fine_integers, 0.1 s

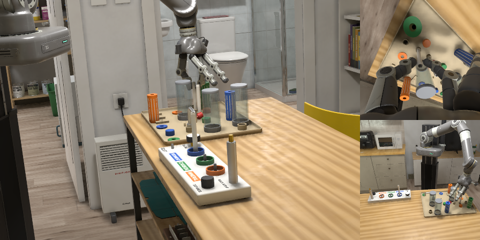R 477 469 115, 5 -3 -100, 86 -50 6, 16, tips 0 -21 176, 30 125 157, 0 18 178, -30 125 157. Base. Camera 951 -1618 534, -24 94 -25, 97 23 -7
47732,46926,11454,26745,15418,485,1589,0,-2091,17567,3034,12456,15702,0,1828,17818,-3034,12484,15685,0,0,0

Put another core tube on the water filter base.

47735,46925,11461,26744,15418,486,739,0,-1695,17568,3034,12449,15709,0,1328,17818,-3034,12497,15715,-8,0,4
